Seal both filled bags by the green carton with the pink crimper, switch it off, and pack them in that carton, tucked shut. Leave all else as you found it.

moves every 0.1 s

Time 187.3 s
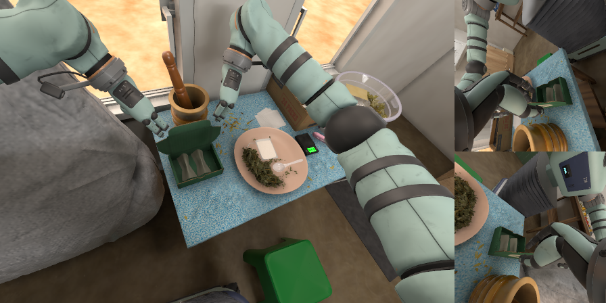C559 R509589331475597504485500401009t513524604i513555605m506537563e567555298 L472586315516596521418501557029t513486606i516432608m504457594e408541260 E483530

Lt500522498i496480496m501507472
Lt500515497i498488496m501500483
Lt500508498m500500492
Lm500500495
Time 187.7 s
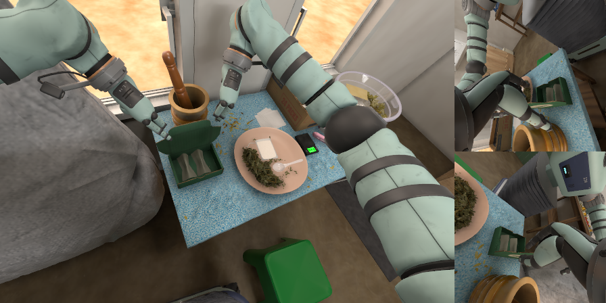C559 R509589331475597504485500401009t513524604i513555605m506537563e567555298 L472586315516596521418501557056t513508604i513415605m505463566e408541260 E483530

hold
Lt500494501i500502500
Lt500489501i500508500
L501499499500500501500t500487501i500511500
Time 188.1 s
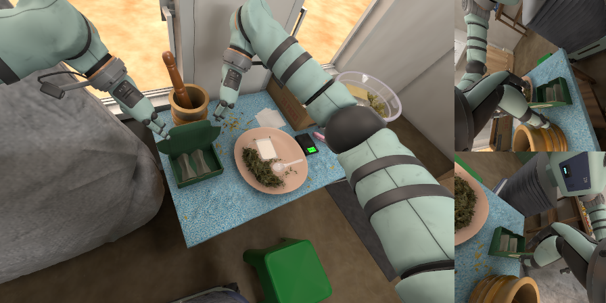C559 R509589331475597504485500401009t513524604i513555605m506537563e567555298 L472586315515596521418501557047t513502605i513421606m505463562e408541260 E483530

L501500499t500488500
L501500499t500488500i500509499
Lt500488500i500511500
L501500499t500488500i500512500
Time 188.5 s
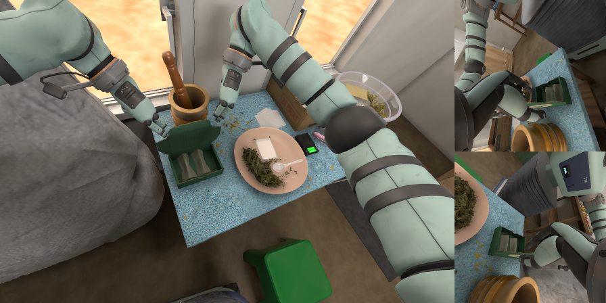C559 R509589331475597504485500401009t513524604i513555605m506537563e567555298 L473587315515597521418500557027t513488605i513434605m505463562e408541261 E483530

Lt500490500i500512500
Lt500492500i500505500
L501499499i500505500
L501500499t500497500i500504500
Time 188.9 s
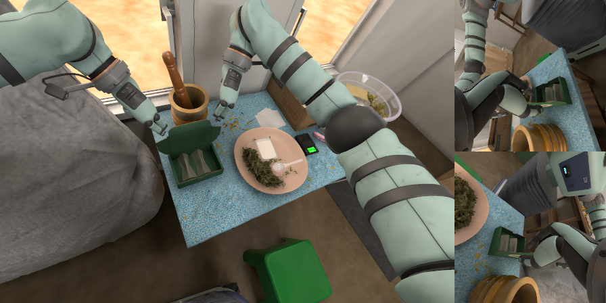C559 R509589331475597504485500401009t513524604i513555605m506537563e567555298 L473587315515597521418500557014t513479605i513442606m505463562e409541261 E483530

Lt500500499i500501500
L501500498t500492498i500508498m500500499
Lt500499500i500502500m500500501
L501499499t500496500i500505499m501500500
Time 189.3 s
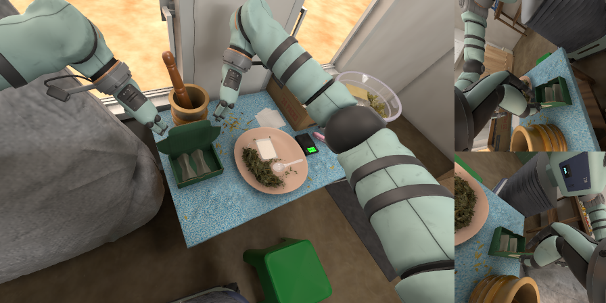C559 R509589331475597504485500401009t513524604i513555605m506537563e567555298 L473588315515597521418500557008t513476604i513447605m505463562e409542261 E483530

L501500499t501489497i502512496m500500498
Lt500500501i500498500m500500501
Lt500503501m500500501
hold
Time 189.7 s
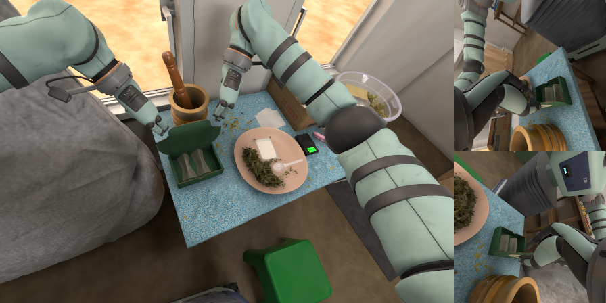C559 R509589331475597504485500401009t513524604i513555605m506537563e567555298 L474588315515597521418500557006t513474604i513447605m505463562e409542261 E483530

Li499497501
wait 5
L501498499
hold
hold
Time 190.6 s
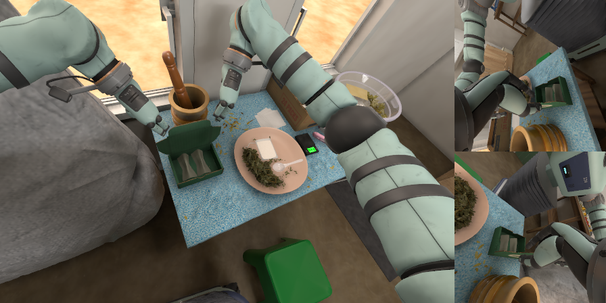C559 R509589331475597504485500401009t513524604i513555605m506537563e567555298 L474588315515597521418500557008t513475604i513446605m506463563e409542261 E483530

hold
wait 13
R503515499500499501500 L499515498500499500500
R505530498 L499532498
R503532498 L499534499
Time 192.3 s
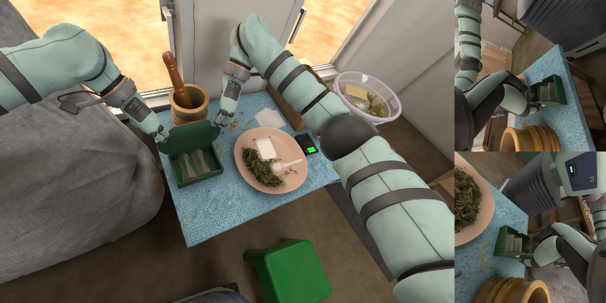C559 R510596331474597503486500401009t513524604i513555605m506537563e567560297 L474596315515597521417500556008t513475604i513446605m506463563e409547261 E483530

R501525499 L499526500
R501513498 L500514498
R501503498 L500503498
hold
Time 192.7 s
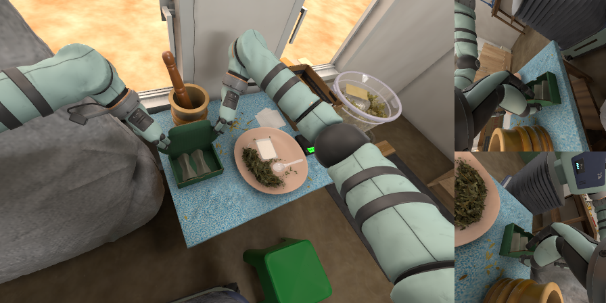C559 R510604331474597504486500401009t513524604i513555605m506537563e566564296 L473603315515597521417500556008t513475604i513446605m506463563e410551260 E483530

R500498499t500503500i500497500 Lt500497500i500503500
Rt500505500i500495500 Lt500495500i501505500
Ri500494500 Lt500495500
Rt500504500i501494500 Lt500495500i501505500
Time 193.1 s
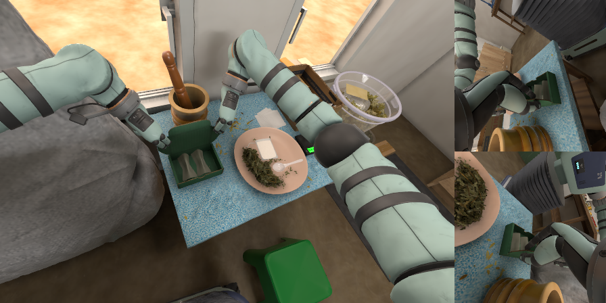C559 R510604331474597504486500401002t513529604i513550606m506537563e566564296 L473604315515597521417500556002t513471605i514450605m506463563e410551260 E483530

Rt500504500i501494500 Lt499495500i500505500
Rt500504500i501494500 Lt500495500i500505500
Rt500504500i501495499 Lt500495500i501505500
Rt500501500i500497499 Lt500499499i500503499
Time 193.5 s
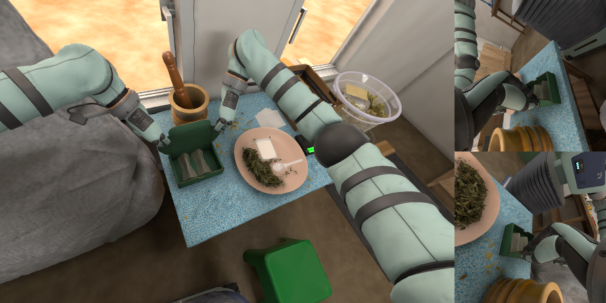C559 R510604331474597504486500401000t512531605i514545606m506537563e566564296 L473603315515597521417500556000t513467605i514454606m506463563e410551260 E483530

Rt501504498i501494498m500500499 Lt501495498i501506498m500500499
Rt501509497i501491497m500500497 Lt501491496i501509496m500500497
Rt502511496i502489496 Lt502488496i502510496
Rm500500497 Lm500500497
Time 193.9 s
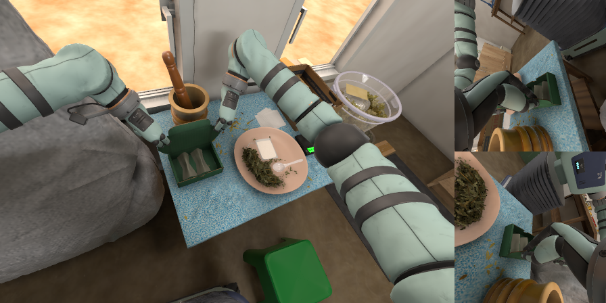C559 R510604331474597504486500401000t512532604i514543605m506537560e566564296 L473603315515597521417500556000t512466604i514456605m506463560e410551260 E483530

R500498498t502511496i502490496m500500497 L501498498m500500497
R501498494 L503498495
R501498490m500500497 L505498492m500500497e501498500
R501498492 L505498494e501498501
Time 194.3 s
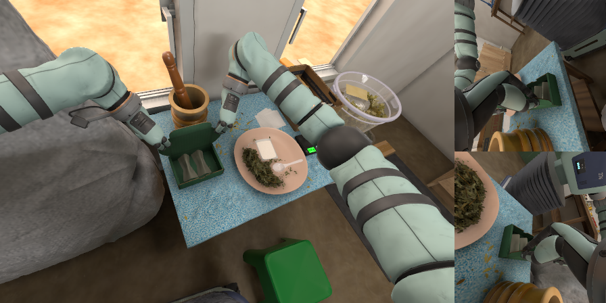C558 R511604329474597504486500401000t513532604i515542605m506537557e568565295 L474604313514597521417500556000t513466604i514456605m506463556e409551260 E483530

R500498496500501500500 L503498497500498500500e502501501
R498499496500508500500m500500498e500509496 L502499498500492500500m500500498
R497498495500515501500e506514493 L503498497500485500500
R497498493500518501500 L504498496500482500500
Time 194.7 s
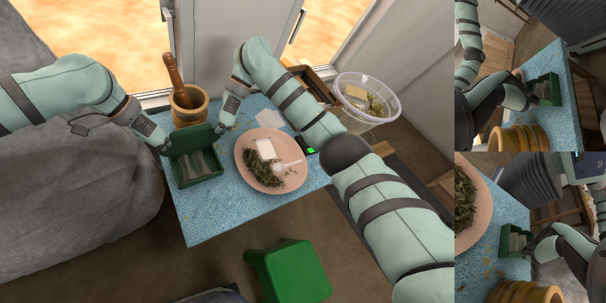C558 R511604328475597508471500404000t513532604i515542605m506537555e571569293 L475604312510597523409499542000t514467604i515457605m506463554e407550259 E483530

R496498494499518500500m500501498 L504498497501482500500m500499498
R496498494499518500500 L503498497501482499500
R496499494500519501500 L503498498500481499500
R496499494500519501500 L503498498500482500500
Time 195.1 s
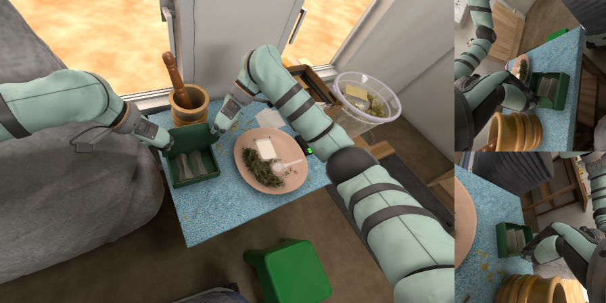C558 R509604326478597514445500416000t512532604i515542605m506538553e577574290 L476604312503597526401500515000t514467604i515457605m506462553e402548256 E483530

R496498495500518500500 L503499497500482500500
R496498495500518500500 L504498498500482500500
R496499495500518500500t504511496i501493497 L503498499500482500500e500488501
R496499496500519501500 L503498498500482499500
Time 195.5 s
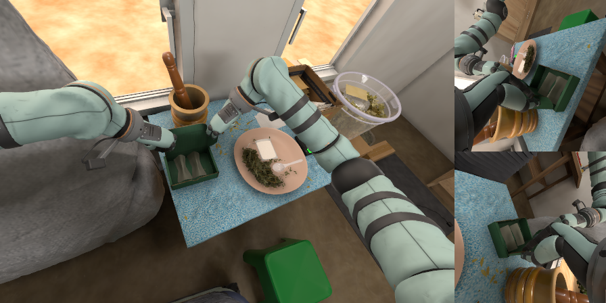C558 R508604325483597520424500435000t512532604i515542605m506538553e582578286 L477604312496597525401499487000t515467604i514457605m506462553e400543255 E483530

R496498496500518501500 L503498498500482500500t498489496
R495498496500518500500e502511493 L503499499500481500500
R495499496500518500500 L503498500501481500500
R495499496500518500500 L502498500501482500500
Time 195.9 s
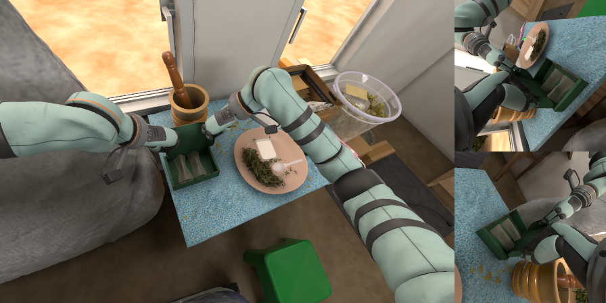C559 R506604324489597524409500459000t514532604i516542605m506538553e584582282 L478604311489596524408500460000t514466604i514457605m506462553e401539256 E483530

R496498496500517500500 L502498499500483500500
R497498497500510501500 L502498499500489500500
hold
R500498499500501500500
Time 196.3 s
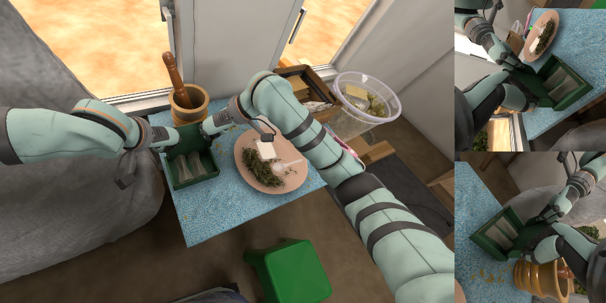C559 R505604323492597525404499471000t514532604i516542605m506538553e586583281 L478603312486596522414500448000t513466604i514457605m506462553e402540257 E483530

hold
hold
hold
hold
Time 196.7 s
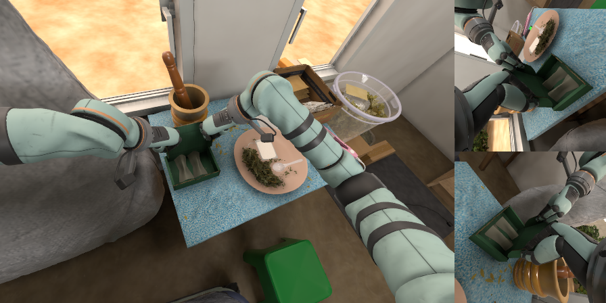C559 R505604323492597525404499472000t514532604i516542605m506538553e586583281 L478604312486596522414500449000t513466604i514457605m506462553e402540257 E483530

hold
Rt503512496i500492497
hold
hold
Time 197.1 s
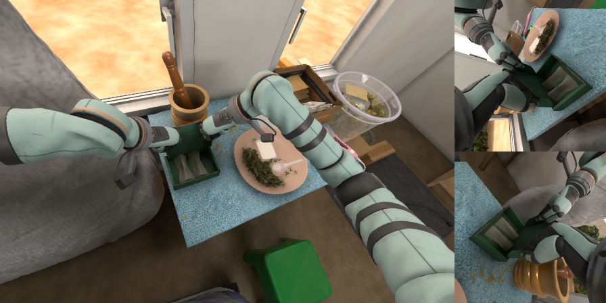C559 R505604323492597525404499472000t514533604i515543605m506538553e586583281 L478604312486596522414500449000t513466604i514457605m506462553e402540257 E483530

hold
hold
hold
hold
Lt501489496i501508497
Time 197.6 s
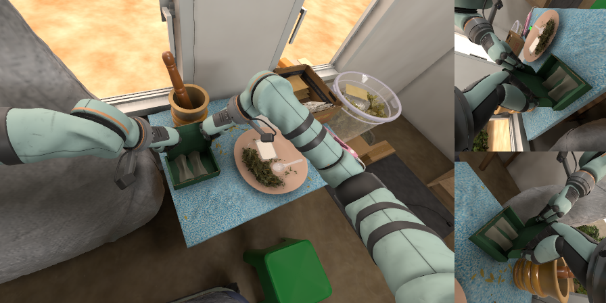C559 R505604323492597525404499472000t514533604i515543605m506538553e586583281 L478604312486596522414500449000t513466604i514457605m506462553e402540257 E483530

hold
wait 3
Rt502510496
hold
hold
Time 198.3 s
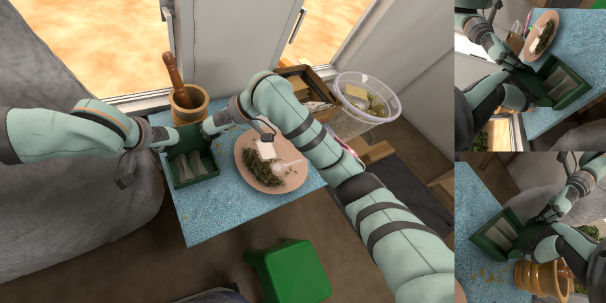C559 R505604323492597525404499472000t514533604i515543605m506538553e586583281 L478604312486596522414500449000t513466604i514456605m506462553e402540257 E483530

hold
hold
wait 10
Rt501511496
hold
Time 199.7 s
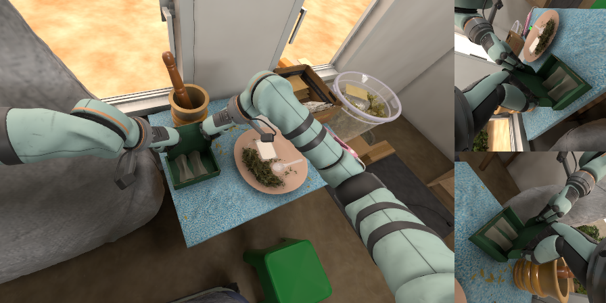C559 R505604323492597525404499472000t514533604i515543605m506538553e586583281 L478604312486596522414500449000t513466604i514456605m506462553e402540257 E483530

hold
hold
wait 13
R502500494505500502500 L502501493505500502500
R504503490511500505500 L504503489510500504500
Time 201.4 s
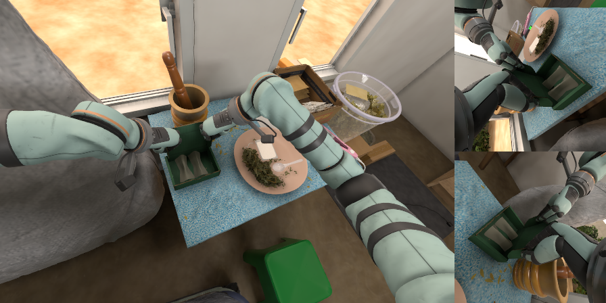C559 R505604322491596528404499472000t514533604i515543605m506538553e587584279 L478604311485596525414500449000t513466604i514456605m506462553e401541256 E483530

R505504488512499506500 L505503488513500505500
R504504488512499506500 L505504488513500505500
R504505489512500506500 L505505489513500505500
R504506490512500506500 L505506489513501505500
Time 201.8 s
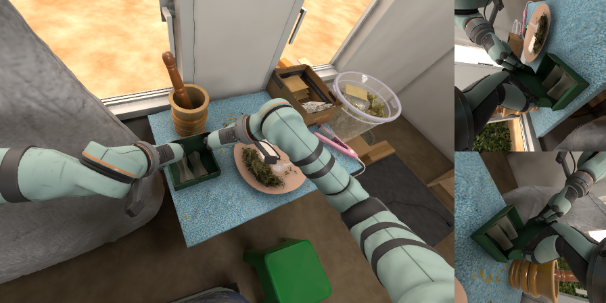C558 R507606319483589543405496470000t514533604i515543605m506538553e592593269 L480606307479589541414503449000t513466604i514456605m506462553e401549255 E483530

R504507490512500506500e503522469 L505507489512501505500
R504508490513500506500 L504508490512500505500
R504508491513500505500 L503508491513500506500
R503509492512500505500 L503509492513500506500
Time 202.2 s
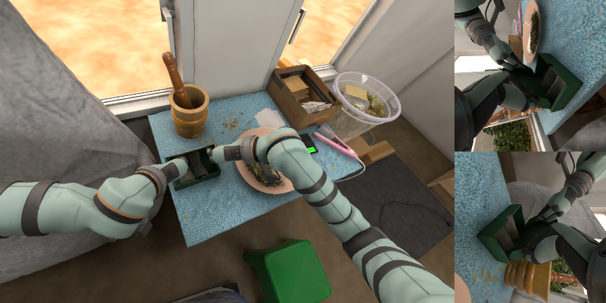C558 R509609315475575561405493469000t513533604i515543605m506538553e594601255 L482609303472575559413506451000t513466604i514456605m506462553e403560254 E483530

R502510492512500506500 L503510492512500505500e507521497
R503510493512500506500 L503510493512501505500e507519496
R503510494512499506500 L503510494513501505500e507520495
R502510494512499506500 L502510494513500505500
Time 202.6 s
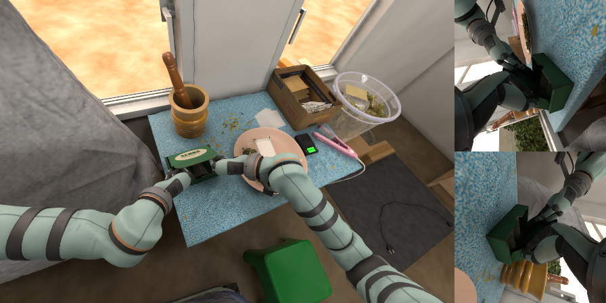C558 R510614312468560573406490467000t513533604i515543605m506538553e595606241 L483614301467560573412509453000t513466604i514456605m506462553e406569252 E483530

R501511495513500506500 L502511495512500505500
R501510496512500505500 L502510496512500505500
R501505497507500503500 L501506497507501503500
L500501498
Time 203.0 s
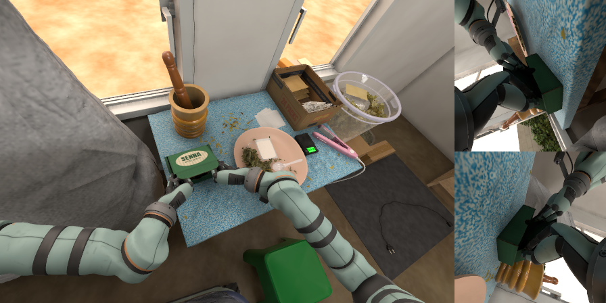C558 R510617311464546581407489465000t514533604i515543605m506538553e597607232 L483617299464546581412511454000t513466604i514456605m506462553e408576249 E483530

R500499499 L500499499500500501500
hold
hold
hold
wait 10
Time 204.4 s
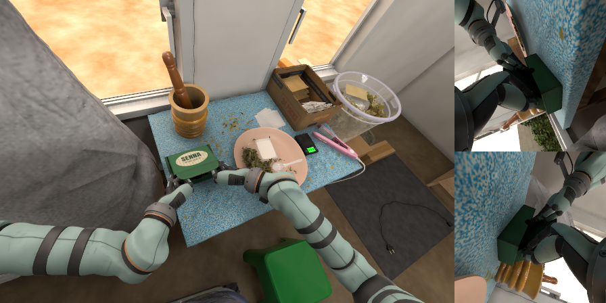C558 R510618311464545582407489465000t514533604i515543605m506538553e597607232 L483618299464545581411510455000t513466604i514456605m506462553e408576249 E483530

hold
hold
hold
hold
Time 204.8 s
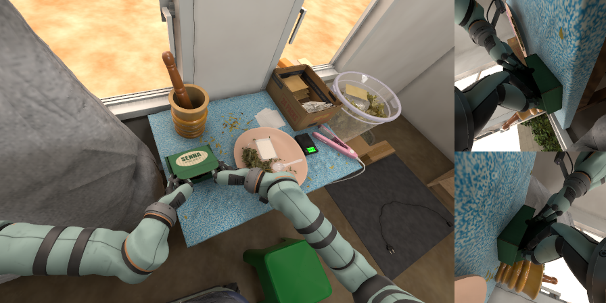C558 R510618311464545582407489465000t514533604i515543605m506538553e597607232 L483618299464545581411510455000t513466604i514456605m506462553e408576249 E483530

hold
hold
hold
hold
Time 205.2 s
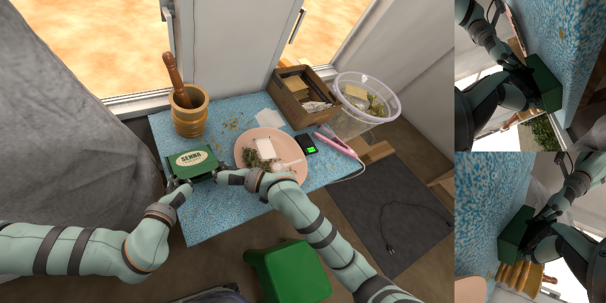C558 R510618311464545582407489465000t514533604i515543605m506538553e597607232 L483618299464545581411510455000t513466604i514456605m506462553e408576249 E483530

hold
hold
hold
hold
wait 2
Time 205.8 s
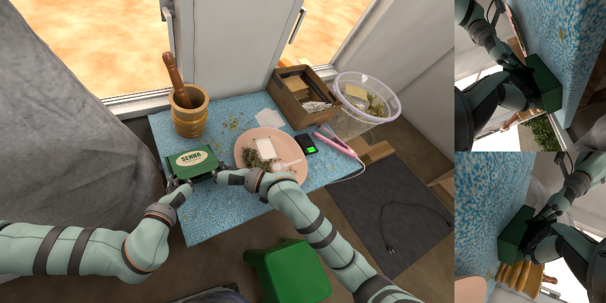C558 R510618311464545582407489465000t514533604i515543605m506538553e597607232 L483618299464545581411510455000t513466604i514456605m506462553e408576249 E483530

hold
hold
hold
Lt502489496
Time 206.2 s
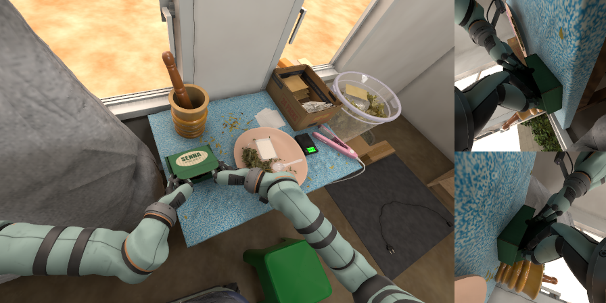C558 R510618311464545582407489465000t514533604i515543605m506538553e597607232 L483618299464545581411510455000t513466604i514456605m506462553e408576249 E483530

hold
hold
hold
hold
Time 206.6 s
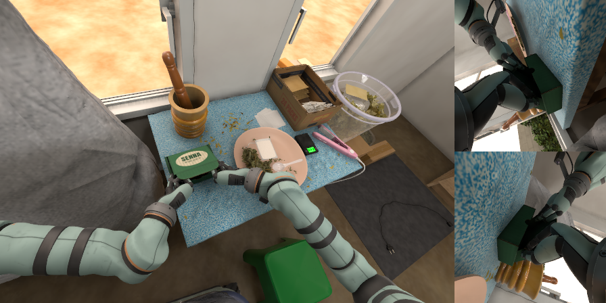C558 R510618311464545582407489465000t514533604i515543605m506538553e597607232 L483618299464545581411510455000t513466604i514456605m506462553e408576249 E483530

hold
hold
hold
hold
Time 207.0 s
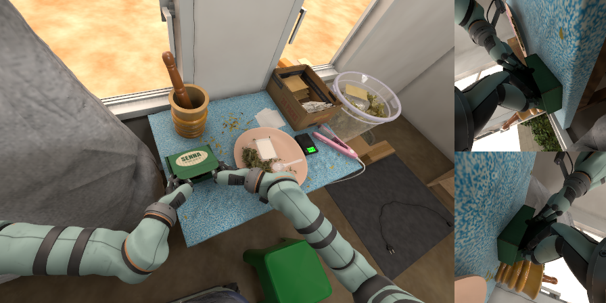C558 R510618311464545582407489465000t514533604i515543605m506538553e597607232 L483618299464545581411510455000t513466604i514456605m506462553e408576249 E483530

hold
hold
hold
hold
hold
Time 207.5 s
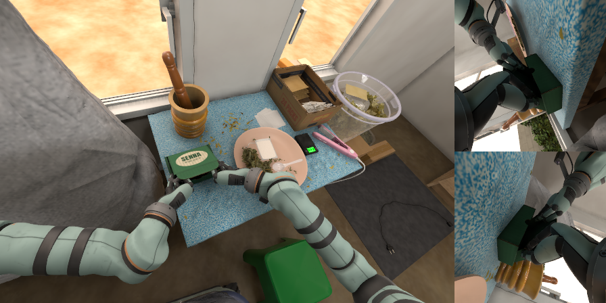C558 R510618311464545582407489465000t514533604i515543605m506538553e597607232 L483618299464545581411510455000t513466604i514456605m506462553e408576249 E483530

hold
hold
hold
hold
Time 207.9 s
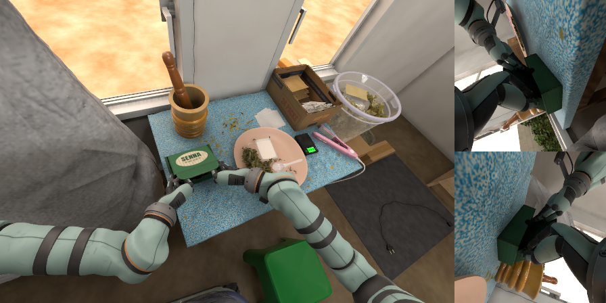C558 R510618311464545582407489465000t514533604i515543605m506538553e597607232 L483618299464545581411510455000t513466604i514456605m506462553e408576249 E483530

hold
hold
hold
hold
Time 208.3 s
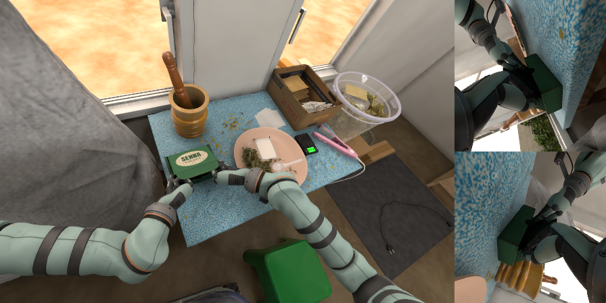C558 R510618311464545582407489465000t514533604i515543605m506538553e597607232 L483618299464545581411510455000t513466604i514456605m506462553e408576249 E483530

hold
hold
hold
hold
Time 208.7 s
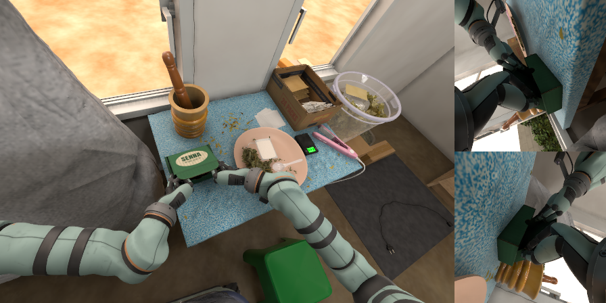C558 R510618311464545582407489465000t514533604i515543605m506538553e597607232 L483618299464545581411510455000t513466604i514456605m506462553e408576249 E483530

hold
hold
hold
hold
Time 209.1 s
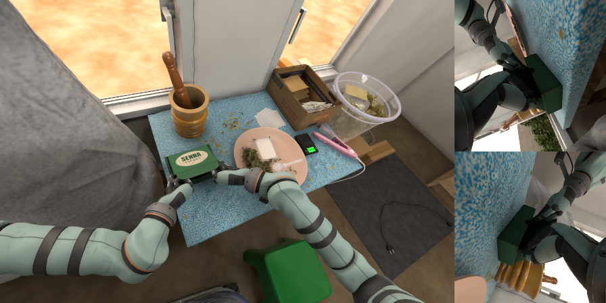C558 R510618311464545582407489465000t514533604i515543605m506538553e597607232 L483618299464545581411510455000t513466604i514456605m506462553e408576249 E483530

hold
hold
hold
hold
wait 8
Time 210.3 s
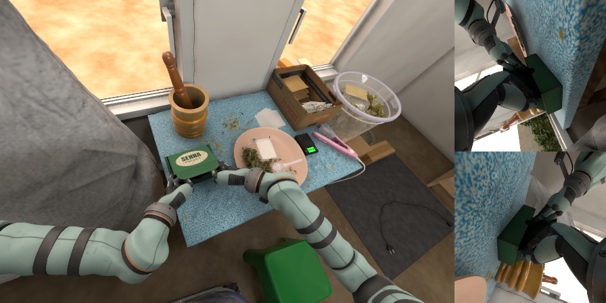C558 R510618311464545582407489465000t514533604i515543605m506538553e597607232 L483618299464545581411510455000t513466604i514456605m506462553e408576249 E483530

Lt503489496i501508497
hold
hold
hold
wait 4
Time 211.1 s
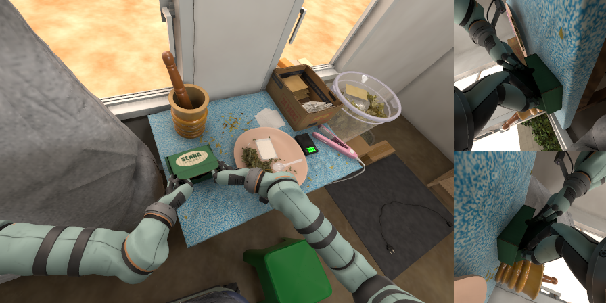C558 R510618311464545582407489465000t514533604i515543605m506538553e597607232 L483618299464545581411510455000t513466604i514456605m506462553e408576249 E483530

hold
hold
hold
hold
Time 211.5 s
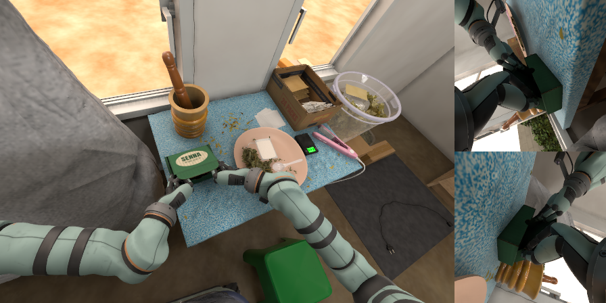C558 R510618311464545582407489465000t514533604i515543605m506538553e597607232 L483618299464545581411510455000t513466604i514456605m506462553e408576249 E483530

hold
hold
hold
hold
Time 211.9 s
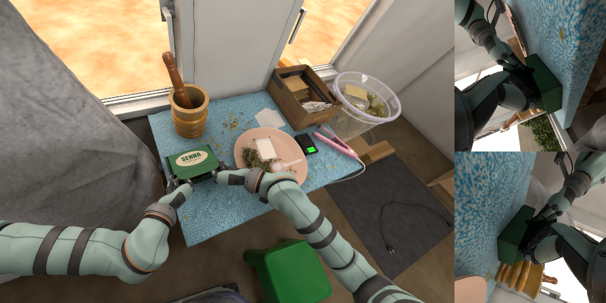C558 R510618311464545582407489465000t514533604i515543605m506538553e597607232 L483618299464545581411510455000t513466604i514456605m506462553e408576249 E483530

hold
hold
hold
hold
